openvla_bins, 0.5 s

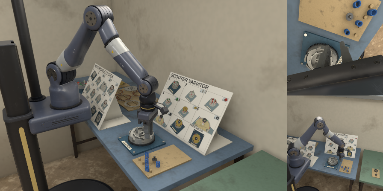R 22 167 1034, 3 93 37, -39 35 -85, 26. Base. Camera 639, -2 -93 -37

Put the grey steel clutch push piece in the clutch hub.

146 168 88 128 147 137 61 128 128 128
